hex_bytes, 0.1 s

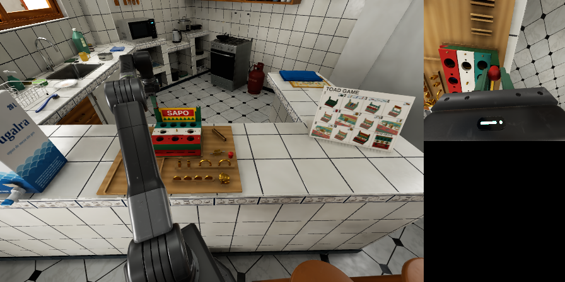R -311 469 819, 1 100 0, -21 0 98, 27. Base. Head -32 42. Camera 675, 0 67 74, 100 0 0

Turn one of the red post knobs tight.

8008008008077FFAB4FFF800800800800800
